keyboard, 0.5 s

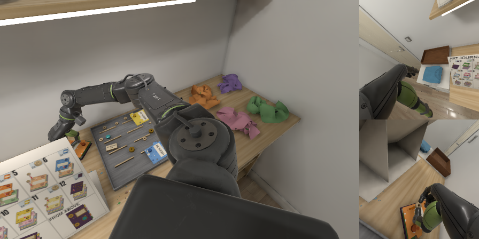R -456 553 388, 1 100 0, -76 1 -65, 4, tips 18 32 106, 19 60 108, 6 44 67, -10 41 60, -21 40 54. L -515 97 -174, 0 100 0, 97 0 -26, 96, tips 15 12 123, 21 -106 124, 4 -106 125, -13 -107 122, -28 -104 102. Base. Head -75 45. Camera 621, 0 70 71, 100 0 0

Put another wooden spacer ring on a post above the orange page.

R> f35 x4
